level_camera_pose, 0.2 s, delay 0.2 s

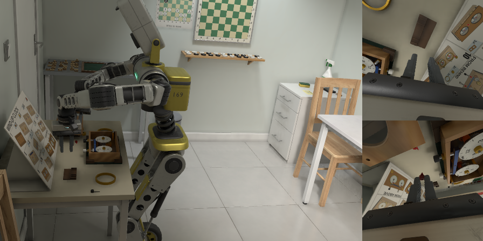R -421 763 1707, 2 80 -60, 100 0 4, 10. L -398 752 1452, 0 100 0, -93 0 -38, 26. Base. Camera 854, 4 37 93, 99 -11 0
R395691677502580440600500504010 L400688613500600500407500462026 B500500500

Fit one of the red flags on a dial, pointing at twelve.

R419692674523579444593500538000
